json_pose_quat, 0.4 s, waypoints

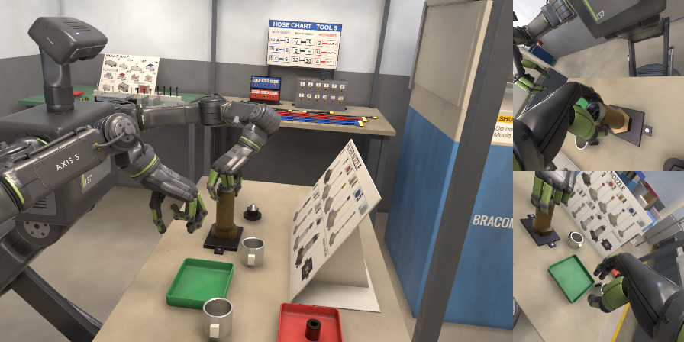R 376 -231 177, 0 0 -100, 92 39 0, 39, tips 14 19 124, 24 74 125, 6 74 125, -10 40 66, -21 39 60. L 431 40 135, 0 0 -100, 74 67 0, 41, tips 15 -18 124, 23 -74 126, 6 -74 125, -10 -43 56, -22 -42 51. Base. Camera 581 -942 572, -7 94 -35, 99 10 6
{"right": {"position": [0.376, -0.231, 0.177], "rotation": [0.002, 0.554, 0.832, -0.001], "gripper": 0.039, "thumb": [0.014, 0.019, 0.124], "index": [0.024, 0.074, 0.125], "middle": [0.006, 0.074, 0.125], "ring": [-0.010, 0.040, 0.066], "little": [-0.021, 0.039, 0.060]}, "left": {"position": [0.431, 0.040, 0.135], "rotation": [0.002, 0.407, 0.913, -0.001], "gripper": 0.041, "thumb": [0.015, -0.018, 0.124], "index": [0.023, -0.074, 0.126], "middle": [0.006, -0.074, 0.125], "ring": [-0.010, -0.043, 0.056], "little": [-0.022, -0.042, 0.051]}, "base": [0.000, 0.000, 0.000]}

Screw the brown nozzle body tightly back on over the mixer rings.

{"right": {"position": [0.375, -0.230, 0.177], "gripper": 0.040, "thumb": [0.015, 0.019, 0.124], "middle": [0.006, 0.073, 0.125]}, "left": {"position": [0.429, 0.039, 0.136], "rotation": [0.001, 0.494, 0.870, -0.001], "gripper": 0.027, "thumb": [0.016, -0.035, 0.121], "index": [0.022, -0.067, 0.125], "middle": [0.006, -0.069, 0.124], "ring": [-0.011, -0.043, 0.056], "little": [-0.021, -0.042, 0.051]}}
